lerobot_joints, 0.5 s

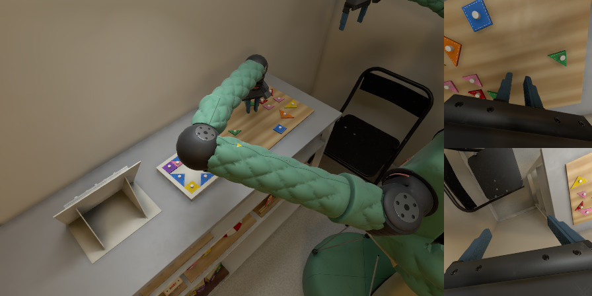R joints 120 55 -92 103 -68 108 -129, 698 -326 306, 0 0 -100, 0 100 0, 110. L joints 117 46 -112 112 106 -81 43, 714 190 74, 0 1 -100, 32 95 0, 23. Torso joints 455. Camera 5 847 912, 54 -38 -75, -58 -81 -1
{"right_j1.pos": 119.9, "right_j2.pos": 55.4, "right_j3.pos": -91.7, "right_j4.pos": 102.9, "right_j5.pos": -68.0, "right_j6.pos": 108.0, "right_j7.pos": -129.3, "right_grip.pos": 100, "left_j1.pos": 117.2, "left_j2.pos": 45.8, "left_j3.pos": -112.5, "left_j4.pos": 111.9, "left_j5.pos": 106.0, "left_j6.pos": -81.2, "left_j7.pos": 42.5, "left_grip.pos": 21, "t1.pos": 454.5}

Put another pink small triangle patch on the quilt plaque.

{"right_j1.pos": 119.9, "right_j2.pos": 55.4, "right_j3.pos": -91.7, "right_j4.pos": 103.0, "right_j5.pos": -68.0, "right_j6.pos": 108.0, "right_j7.pos": -129.3, "right_grip.pos": 100, "left_j1.pos": 115.9, "left_j2.pos": 36.0, "left_j3.pos": -111.3, "left_j4.pos": 108.2, "left_j5.pos": 107.6, "left_j6.pos": -78.7, "left_j7.pos": 56.8, "left_grip.pos": 21, "t1.pos": 455.5}
